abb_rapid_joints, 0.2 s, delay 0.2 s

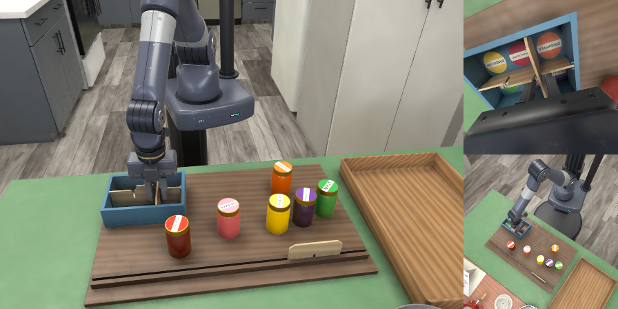R joints 31 49 89 0 41 -15, 455 -239 62, 1 -1 -100, 27 96 0, 23. Torso joints 496. Base. Camera 1136 -314 662, -75 31 -58, 38 93 0
MoveAbsJ [31.2,48.6,89.1,-0.1,41.5,-15.3], vmax, fine, tool0;
g_MoveTo 22.5;
Set_torso [496.1];
Set_base [0.0,0.0,0.0];

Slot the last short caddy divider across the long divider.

MoveAbsJ [31.2,48.2,88.9,-0.1,42.0,-15.3], vmax, fine, tool0;
g_MoveTo 27.9;
